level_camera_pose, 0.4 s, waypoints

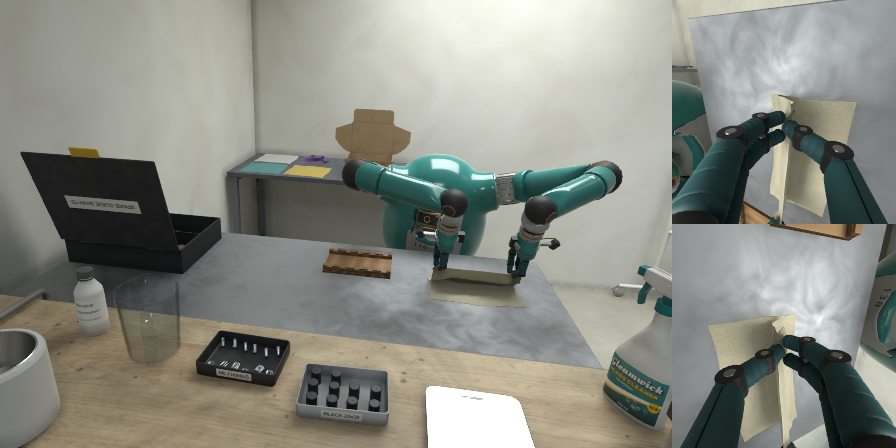R 322 544 1128, 6 92 40, 13 -40 91, 0, tips 0 -8 147, 12 6 147, -12 6 148. L 527 545 1097, 5 92 39, -12 40 -91, 0, tips 0 7 146, 12 -7 147, -12 -5 147. Base. Camera 621, 1 36 93, 100 -3 0
R581636532506592540513460591000t500500500i500500500m500500500 L632636524505592539488540409000t500500500i500500500m500500500 B500500500

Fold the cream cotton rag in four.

R580640527507588547511453587000t500510496i500493497m500493497 L631641520506589546489546412000t500492496i500507497m500506497
